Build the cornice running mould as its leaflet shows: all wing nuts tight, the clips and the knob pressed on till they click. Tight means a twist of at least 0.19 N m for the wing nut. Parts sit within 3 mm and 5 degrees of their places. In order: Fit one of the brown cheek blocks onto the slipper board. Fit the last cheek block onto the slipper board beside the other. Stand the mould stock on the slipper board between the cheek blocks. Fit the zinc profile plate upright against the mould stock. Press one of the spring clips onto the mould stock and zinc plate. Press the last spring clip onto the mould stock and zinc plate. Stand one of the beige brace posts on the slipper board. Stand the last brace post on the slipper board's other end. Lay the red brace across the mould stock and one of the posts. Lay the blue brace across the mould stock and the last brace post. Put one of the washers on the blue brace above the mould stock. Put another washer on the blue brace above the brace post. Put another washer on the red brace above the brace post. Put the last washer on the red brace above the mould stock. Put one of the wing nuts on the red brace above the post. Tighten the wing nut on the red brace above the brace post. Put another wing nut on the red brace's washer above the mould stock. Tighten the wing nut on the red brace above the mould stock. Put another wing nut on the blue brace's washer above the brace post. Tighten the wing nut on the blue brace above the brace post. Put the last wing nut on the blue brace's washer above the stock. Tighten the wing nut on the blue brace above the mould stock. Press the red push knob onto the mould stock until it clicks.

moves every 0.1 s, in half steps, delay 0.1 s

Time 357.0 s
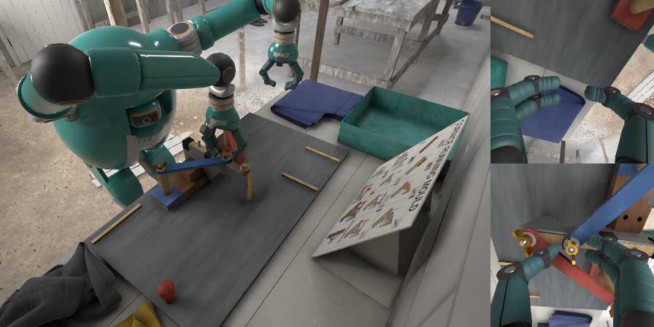C542 R482634409501600500410501544035t500473645i512526646m488525646e424556365 L526622475500600500404500526028t500524629i512478631m488478631e514577547

R463488485500482500500
R463496500500482503500
R468500513500482503500e485490496
R473500519500482500500i500500501
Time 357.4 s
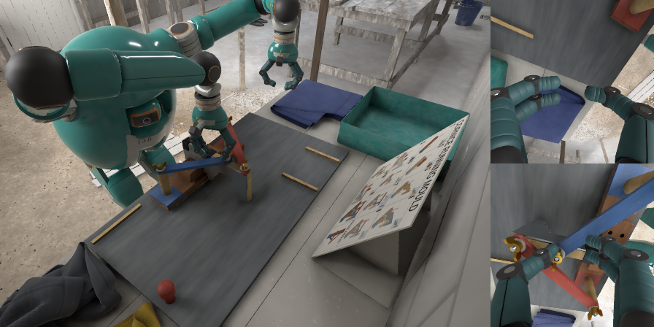C542 R474632408500600500405500532036t500472646i512526646m488525646e419555361 L526622475500600500404500526028t500524629i512478631m488478631e514577547

R484500526500482500500
R495500530500484500500
R511500527502482501500t500502500
R523500522502482501500
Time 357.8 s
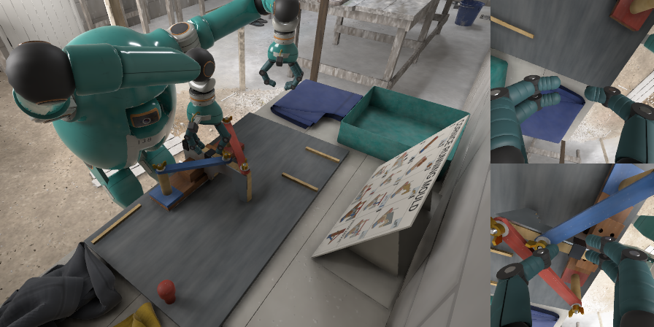C542 R473632414501600500402501519034t500474645i512526647m488525646e421554363 L526622475500600500404500526028t500524629i512478631m488478631e514577547

R529502512500482500500
R533502499500482500500
R531502485500482500500t500498500
R526502475500482500500
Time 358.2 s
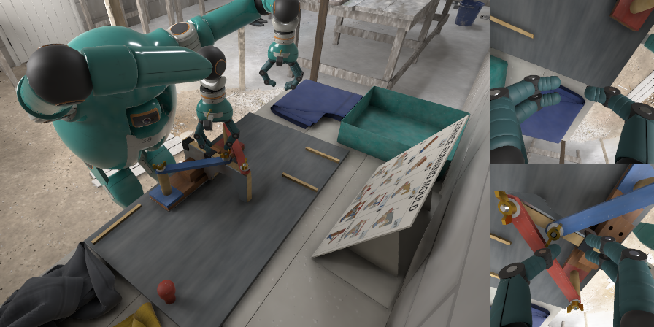C542 R479632414500600500400500505033t500476645i512526647m488525646e425557365 L526622475500600500404500526028t500524629i512478631m488478631e514577547

R516500466500484500500t500497501
R504500461500484500500
R491500464500482500500
R480500470498482499500t500499500
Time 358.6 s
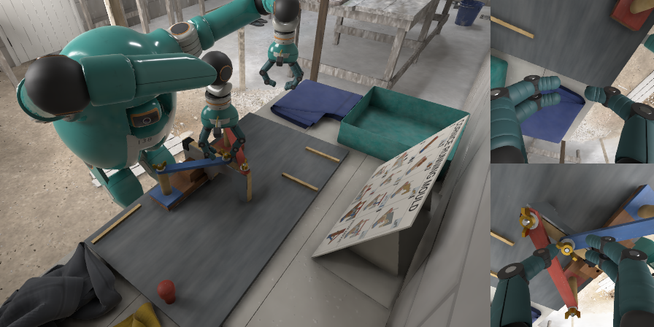C542 R480632406500600500400500492036t500472646i512526647m488525646e423560361 L526622475500600500404500526028t500524629i512478631m488478631e514577547

R473500480498484499500
R467500490500484500500
R468500504502482501500t500502499
R473502517500482500500t500503499e490490499
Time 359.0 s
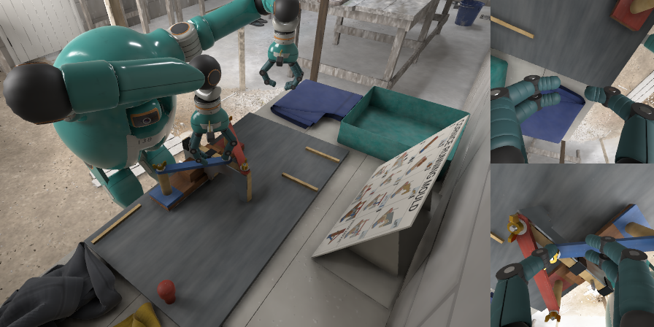C542 R474632404501600500402501479037t500471646i512526647m488525646e418560357 L526622475500600500404500526028t500524629i512478631m488478631e514577547

R484502526500482500500
R495500530500482500500t500503499
R510500529502482501500
R521500525500482500500
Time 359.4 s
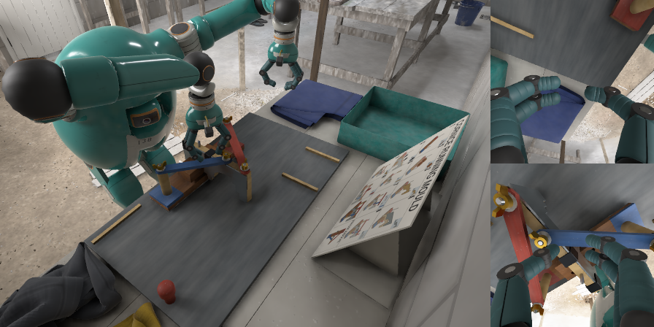C542 R473632410501600500406501466033t500475645i512526647m488525646e420559359 L526622475500600500404500526028t500524629i512478631m488478631e514577547

R530500514500482500500
R534500503500482500500t500498501
R535502490500482500500
R529502478500482500500t500497501
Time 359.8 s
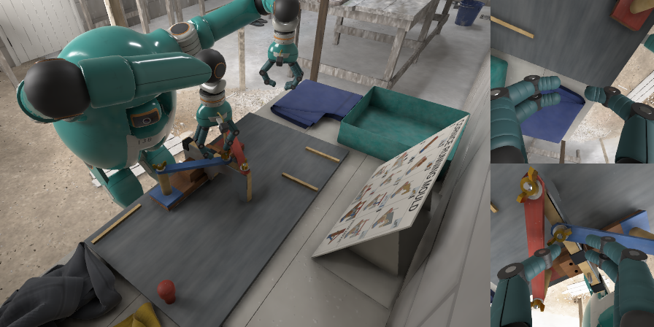C542 R480632411500600500412501453033t500475645i512526647m488525646e425561362 L526622475500600500404500526028t500524629i512478631m488478631e514577547

R520502470500484500500
R513500466500484500500t500498501
R504500477
hold
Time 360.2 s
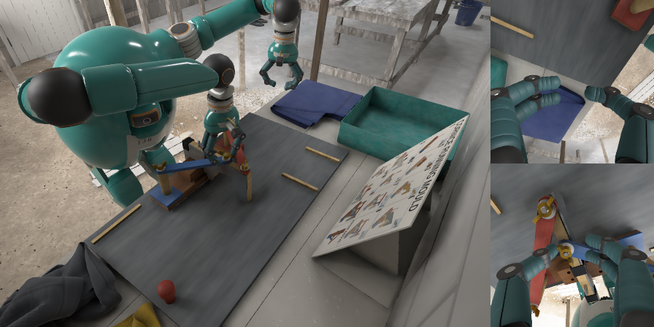C542 R483633405500600501417500444036t500472646i512526647m488525646e424564360 L526622475500600500404500526028t500524629i512478631m488478631e514577547

hold
R500500500
R500500497500498500500t500502500
R493500486500492500500t500502499
R484500476500486500500
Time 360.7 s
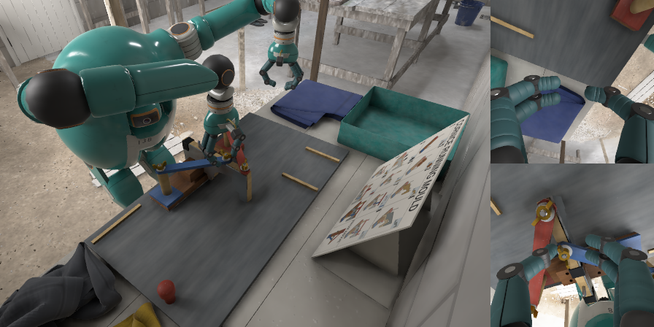C542 R482633404500600500418500443036t500472646i512526647m488525646e423564359 L526622475500600500404500526028t500524629i512478631m488478631e514577547

R475500477500482500500t500502499
R470500486500482500500t500503499
R470500501500482500500
R474502515500482500500
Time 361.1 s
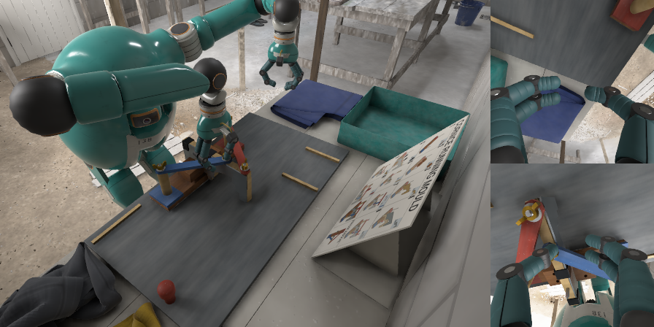C542 R477633400500600500426501433035t500473645i512526647m488525646e418564355 L526622475500600500404500526028t500524629i512478631m488478631e514577547

R482502524500482500500e500490506
R493500530500482500500e511492512
R505500531500482500500e520496517
R519500527502484501500e529506519
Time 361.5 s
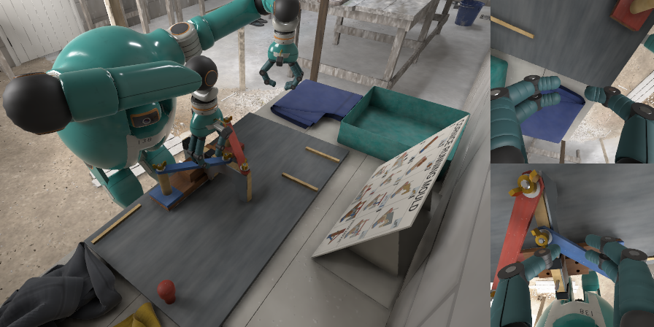C542 R474633406501600500437501422032t500476645i512526647m488525646e420563356 L526622475500600500404500526028t500524629i512478631m488478631e514577547

R529500519500484500500t500498501e527506518
R535502508500482500500t500497501
R537500497500482500500
R534500484500482500500t500497501
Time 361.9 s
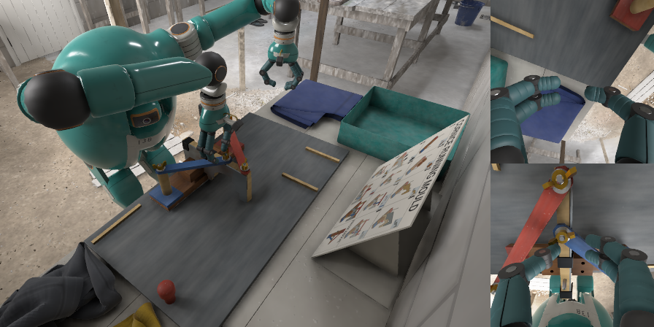C542 R480633409500600500447500415033t500475645i512526647m488525646e426565360 L526622475500600500404500526028t500524629i512478631m488478631e514577547

R526502472500482500500
R516502466500484500500
R501500464500484500500
R490500468500482500500
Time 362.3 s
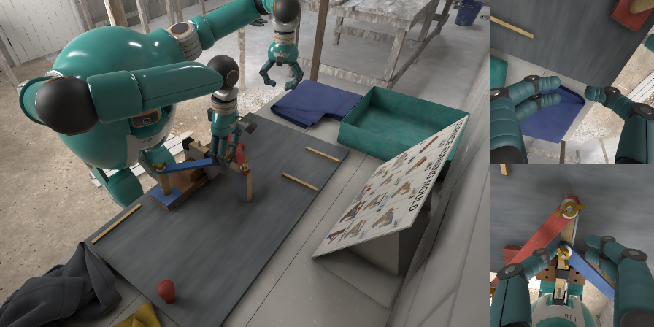C542 R485633403500600501458500409037t500471646i512526647m488525646e425567358 L526622475500600500404500526028t500524629i512478631m488478631e514577547

R479500475500482500500t500502499
R473500485500482500500
R470500498500482500500t500503499
R473500511500482500500
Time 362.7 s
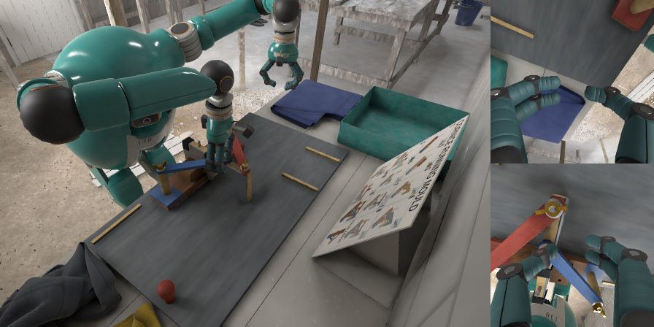C542 R481633398500600501471501404036t500472646i512526647m488525646e420568354 L526622475500600500404500526028t500524629i512478631m488478631e514577547

R481500523500482500500
R490502531500484500500
R503502534500482500500
R515500531500482500500
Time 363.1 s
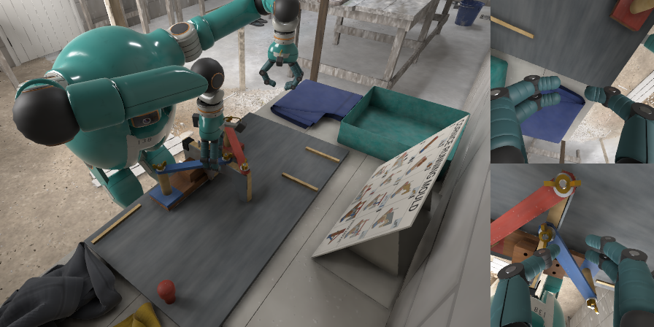C542 R477633404500600500486500401033t500475645i512526647m488525646e422568355 L526622475500600500404500526028t500524629i512478631m488478631e514577547

R528500523500482500500e528498523
R534500516500482500500t500498500
R534500500500484500500
R529500490500484500500
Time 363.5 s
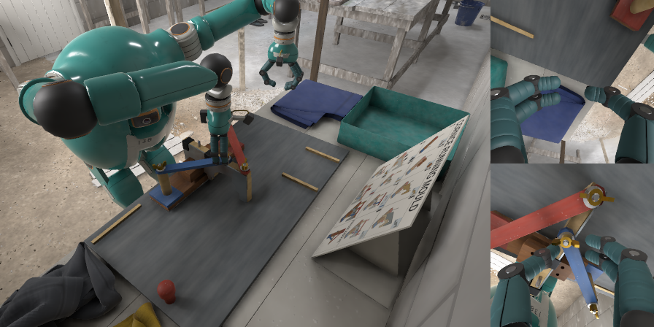C542 R483633408500600500498500400034t500474645i512526647m488525646e427568360 L526622475500600500404500526028t500524629i512478631m488478631e514577547

R507500501t500499501
R486498517
R484498516
Rt500501500
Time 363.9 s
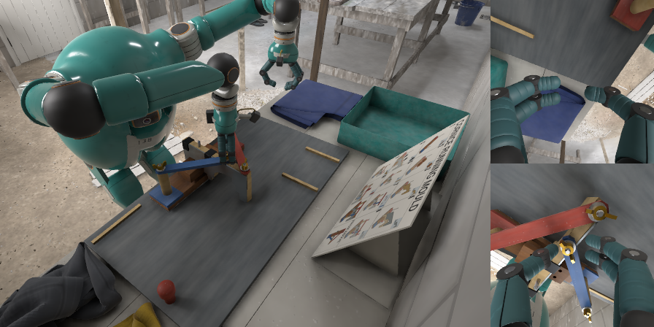C542 R484633409500600500504500400036t500472646i512526647m488525646e428569360 L526622475500600500404500526028t500524629i512478631m488478631e514577547

hold
hold
R500504503500474500500
R499508504500448500500t500504500i500496500m500497501
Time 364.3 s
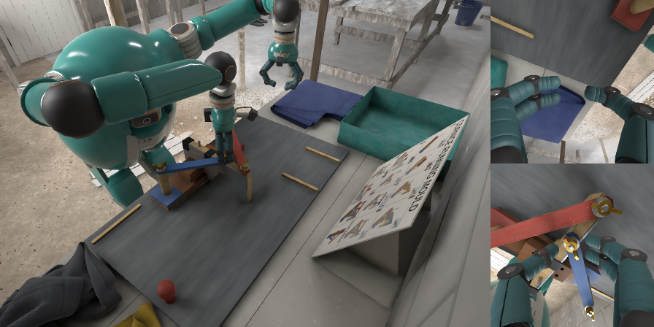C542 R483633409500600500506500400035t500473646i512526647m488525646e428569360 L526622475500600500404500526028t500524629i512478631m488478631e514577547

R496508505497438500500t500504499i500497499m500498500
R497508503494442498500t500503500i500497500e502500501
R499506502496466499500t500504499i500496499m500497499e502500501
R500504500498488499500t500504500i500496500m500496500
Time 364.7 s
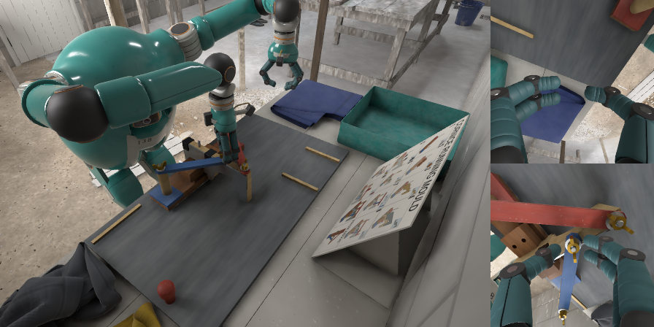C542 R483635410501600498546497411029t500477645i512523647m488523646e429571360 L526622475500600500404500526028t500524629i512478631m488478631e514577547

Rt500505500i500495500
Rt500504500i500496500m500496500
Rt500504500i500496500m500496500
Rt500505500i500495500m500496500
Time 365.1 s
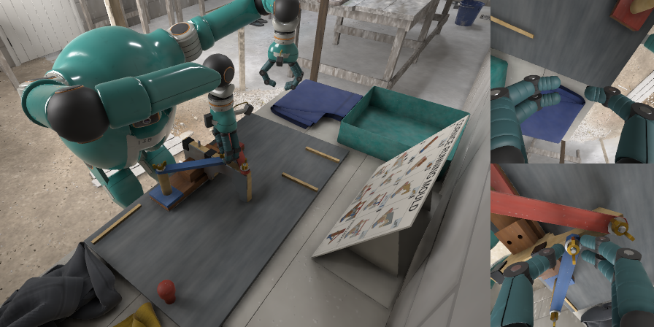C542 R483635410502600498548497413018t500482645i512517646m488518646e429571360 L526622475500600500404500526028t500524629i512478631m488478631e514577547

Rm500496500
Rt500504500i500495500m500496500
Rt500499500i500495500m500496500
Rt500499500m500496500
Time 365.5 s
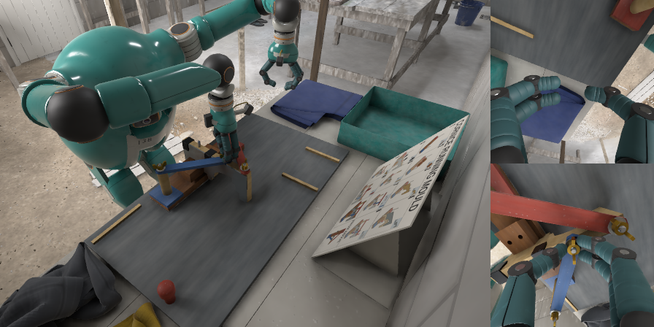C542 R483635410502600498548497412011t500486646i512513647m488515646e429571360 L526622475500600500404500526028t500524629i512478631m488478631e514577547

Ri500499500m500496500
Rt500505499i500498499m500499500
Rt500508497i500496498m500497498
hold
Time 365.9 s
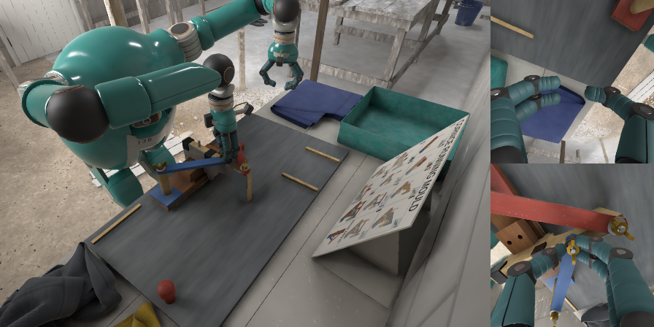C542 R483635410502600498548497412009t500485646i512511647m488512647e429571360 L526622475500600500404500526028t500524629i512478631m488478631e514577547

Rt500507497i500495498m500496498
R500500500t500508497i500494498m500495498
Rm500494498
hold
R500500500500508500500t500510496i500492497m500492497
R500500500500546500500t500516493i500488495m500488495
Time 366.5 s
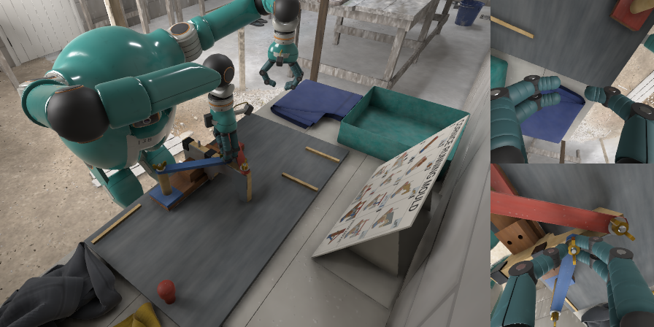C542 R483635410502600497548497412008t500487645i512511646m488513646e429571360 L526622475500600500404500526028t500524629i512478631m488478631e514577547

R502500501500588500500t500517492i500487494m500487494
R502500501500606500500e502480513
R500500500500610500500t500518491i500486493m500484493
R501500498500612500500t500519490i500485492m500482492
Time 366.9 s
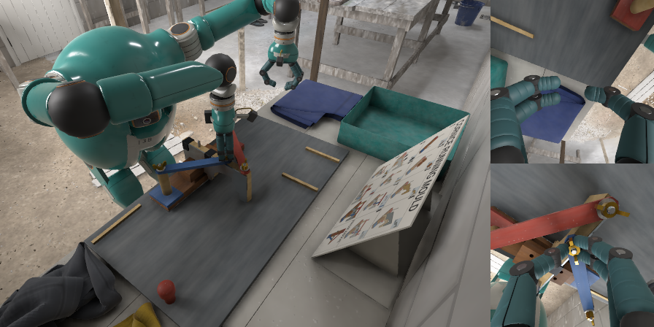C542 R484635410500600497485497401006t500488645i512509646m488513646e429567362 L526622475500600500404500526028t500524629i512478631m488478631e514577547

R501500498500610500500t500521489i500484492m500480491e498476512
R498498499500606500500i500487494
R498498499500602500500i500489495m500478490
R498500499500596500500i500491496
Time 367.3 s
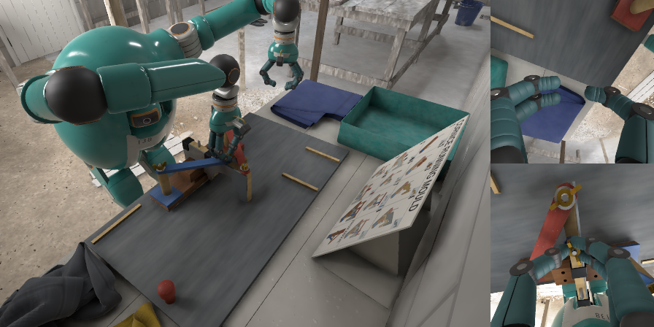C542 R484635409498600498418497443004t500489644i512505644m488514647e429563364 L526622475500600500404500526028t500524629i512478631m488478631e514577547

R498500499500582500500
R497500500501550498500t500520490i500492497
R499500502t500519491i500495498m500479491
R499500504500504500500
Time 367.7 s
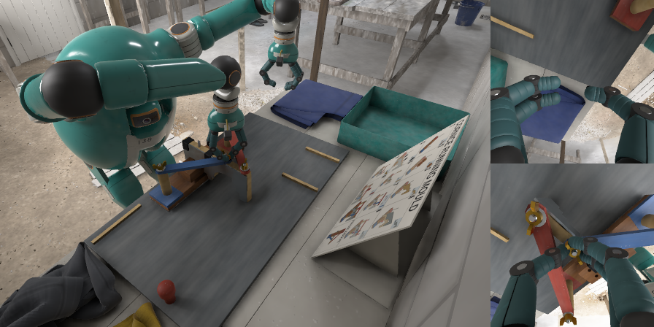C542 R484635408497600500401497488003t500489644i512502643m488515647e428562364 L526622475500600500404500526028t500524629i512478631m488478631e514577547

Rt500518491i500499499
Rt500515492i500501500m500482492
R499500504501506498500t500515493m500483493
R497500503501534498500m500479491e496488505
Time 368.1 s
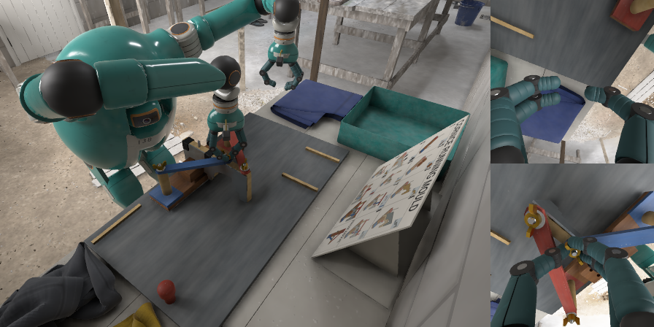C542 R484635408497600499401497489003t500489644i512503644m488516647e428562364 L526622475500600500404500526028t500524629i512478631m488478631e514577547

R497500503500564500500t500518491i500498499m500476489
R497500503500570500500t500517492i500493496m500477490
R499500502500560500500m500478490
R499500502501550498500m500476490
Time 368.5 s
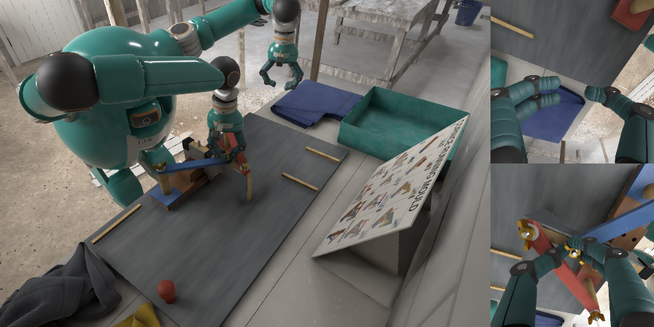C542 R483635408497600500405497530003t500489645i512501642m488516647e427559365 L526622475500600500404500526028t500524629i512478631m488478631e514577547

R500500503501540498500
R500500503500524500500t500517491i500496498m500478490
Rm500479491
Rm500477490
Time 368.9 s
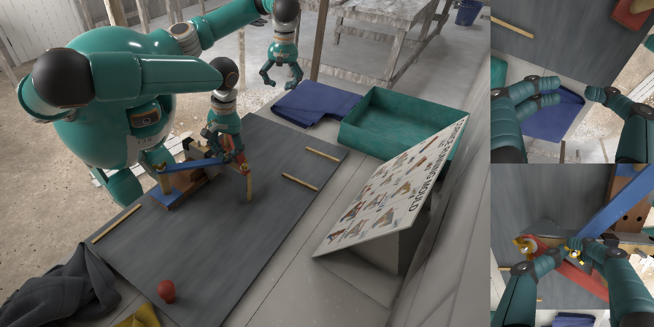C542 R483635408497600501414497551003t500489645i512501642m488516647e426558365 L526622475500600500404500526028t500524629i512478631m488478631e514577547

Rm500476489
R502500504501504498500
R500500503501518498500
R500500503500534500500e496486507
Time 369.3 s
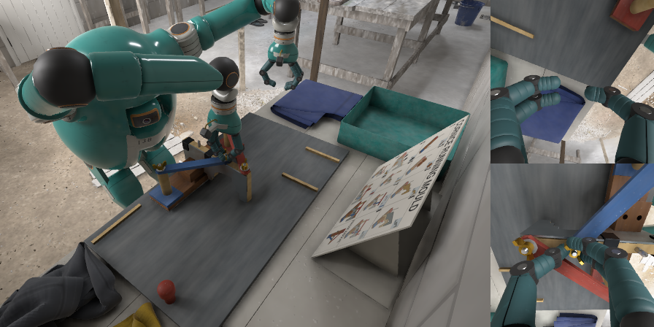C542 R483635408497600502416497553003t500489645i512501642m488516647e426558365 L526622475500600500404500526028t500524629i512478631m488478631e514577547

R500500503500538500500
R500500503500534500500t500518491m500478491
R502500501501522498500
Rt500519491m500476489
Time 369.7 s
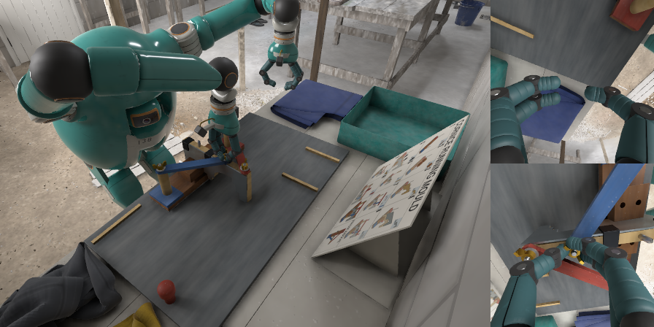C542 R483635408497600502430497572003t500488645i512500642m488517647e426555366 L526622475500600500404500526028t500524629i512478631m488478631e514577547

Ri500497499m500477490
hold
hold
hold
R505500504500456500500t500517492i500498499m500478490
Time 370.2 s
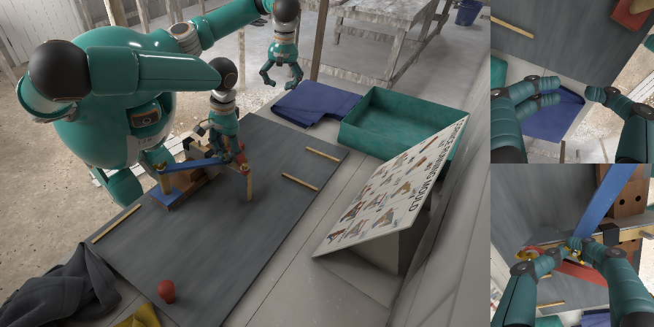C542 R483635408498600503431497572003t500489645i512500642m488517647e425555366 L526622475500600500404500526028t500524629i512478631m488478631e514577547

R506500505500418500500t500513494m500483493
R505500507500440500500t500504498i500499499m500496498
R503500505500476500500t500499500i500498499m500502501
Rt500498500i500498499m500504501
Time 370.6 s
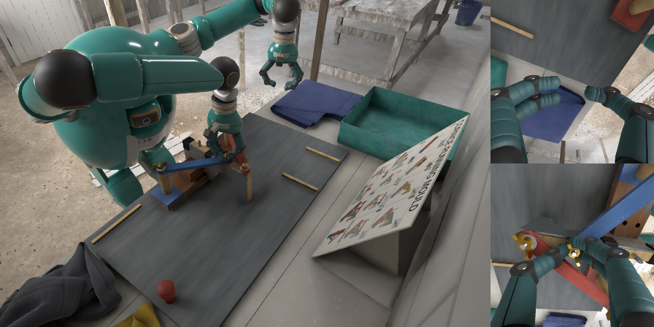C542 R483635408497600501409496540005t500487645i512505644m488515647e427559365 L526622475500600500404500526028t500524629i512478631m488478631e514577547

Rt500497500i500500499m500506501
Rt500496500i500501499m500506500
Rt500491500i500514501m500508499
Ri500518502m500503499
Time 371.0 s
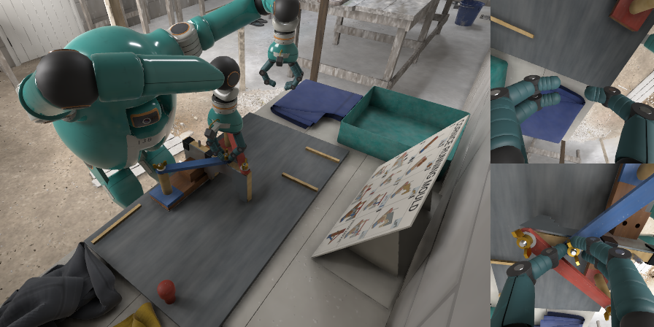C542 R483635409497600501408497540015t500482645i512508644m488522647e427559366 L526622475500600500404500526028t500524629i512478631m488478631e514577547

Ri500520502m500500499
Rt500498500i500510502
R500500500i500502501
Ri500498501m500499500
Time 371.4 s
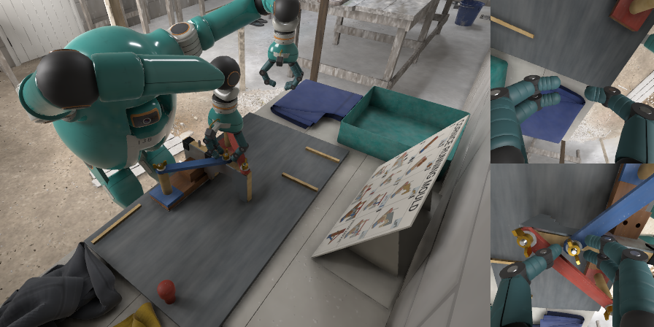C542 R484635409497600501408497539029t500477645i512524646m488522646e427559366 L526622475500600500404500526028t500524629i512478631m488478631e514577547

Ri500497500
hold
Ri500499500
R500498500t500495500i500504500m500505500
R498482499t500490500i500510500m500510500
R496464492500502500500
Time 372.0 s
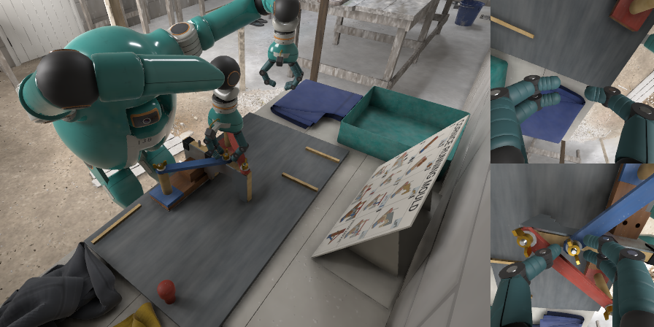C542 R483634409497600501408497539035t500473645i512525647m488526646e427558366 L526622475500600500404500526028t500524629i512478631m488478631e514577547

R488464464498510499500
R477478434498520499500e452486467
R470494415500526500500e441494458
R466508406500528500500e441504455
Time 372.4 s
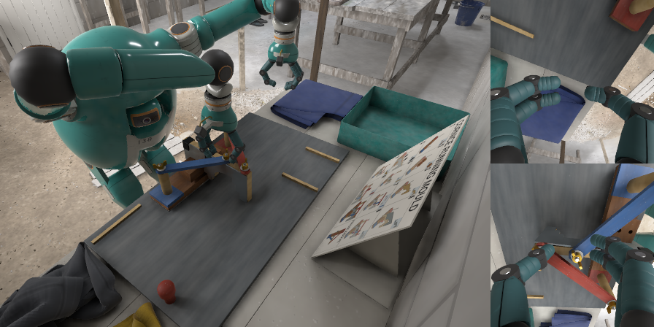C542 R479628396498600501414498551048t500467645i512532646m488532646e417555359 L526622475500600500404500526028t500524629i512478631m488478631e514577547

R466516404500528500500e441512455
R468518405498528499500
R468520405497528500500
R466518404497528500500
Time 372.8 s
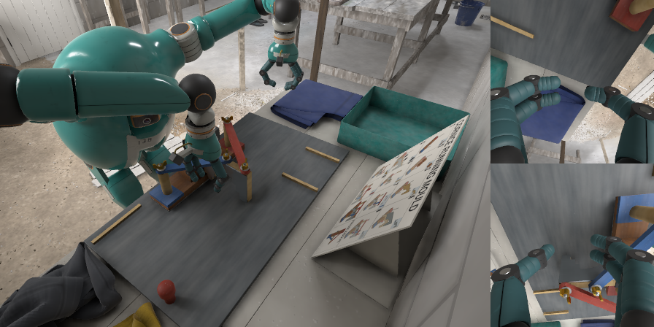C542 R472632375499600501427498568048t500467645i512532646m488532646e404559350 L526622475500600500404500526028t500524629i512478631m488478631e514577547

R466520404497528500500
R468520405498528499500e451514477
R468518405498528499500
R466518404498528499500
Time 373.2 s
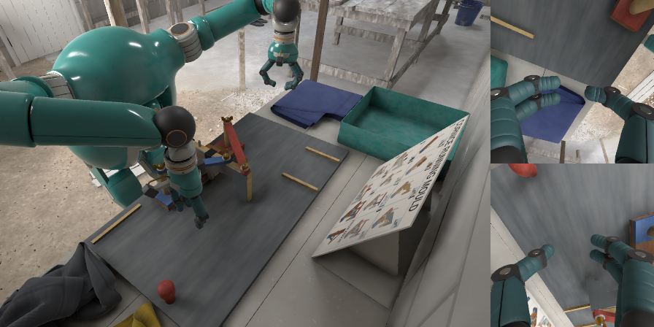C542 R465636354500600501443499582048t500467645i512532646m488532646e393562345 L526622475500600500404500526028t500524629i512478631m488478631e514577547

R466520404499528502500
R466520406497526500500
R470520412498526499500
R473520420498524499500e481514492
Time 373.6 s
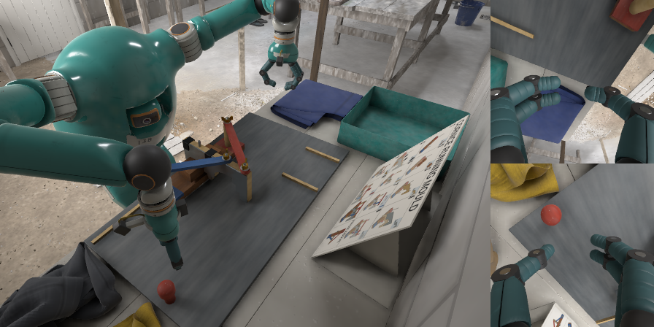C542 R457641334500600500462500592048t500467645i512532646m488532646e385567341 L526622475500600500404500526028t500524629i512478631m488478631e514577547

R481526445498516499500e490506497
R491530474498508499500e497506497
R496520492e500508497
hold
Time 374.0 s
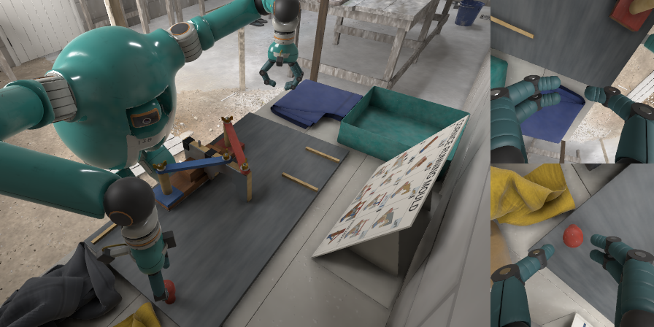C542 R455646326500600500469500595048t500467645i512532646m488532646e384569340 L526622475500600500404500526028t500524629i512478631m488478631e514577547

R500500500
hold
R500502500
R502514501
R502526501
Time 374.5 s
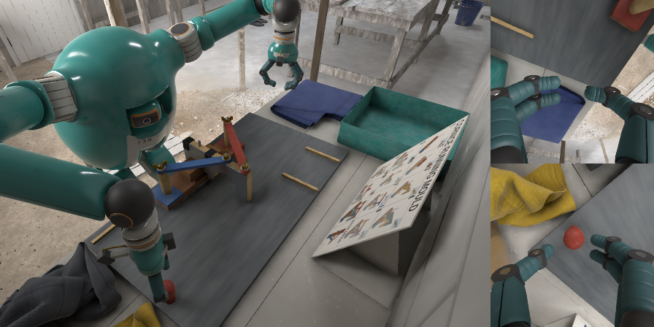C542 R455647326501600500469501595048t500467645i512532646m488532646e384569340 L526622475500600500404500526028t500524629i512478631m488478631e514577547

R502530501
R502530501
R500530500
R500526500
